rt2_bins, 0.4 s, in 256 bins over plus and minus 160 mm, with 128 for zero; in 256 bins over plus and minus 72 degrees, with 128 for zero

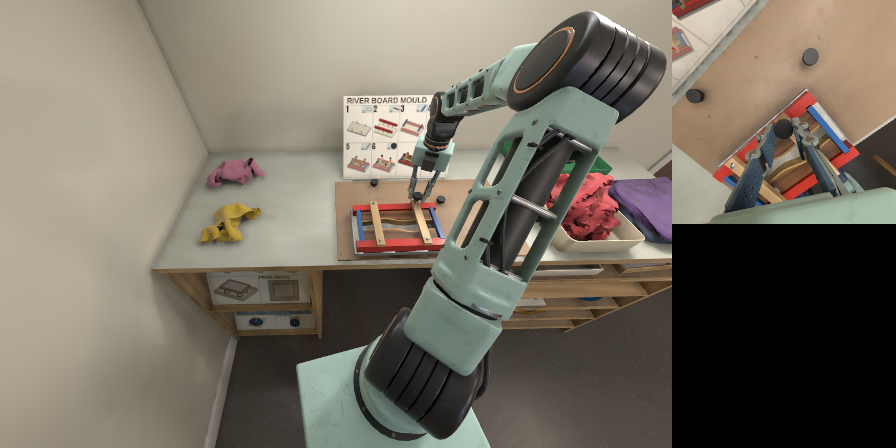R 500 -280 110, 0 0 -100, -62 -79 0, 28. Base. Camera -6 117 669, 62 -15 -77, -24 -97 0

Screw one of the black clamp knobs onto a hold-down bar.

0 127 128 119 128 128 134 220 128 128 128
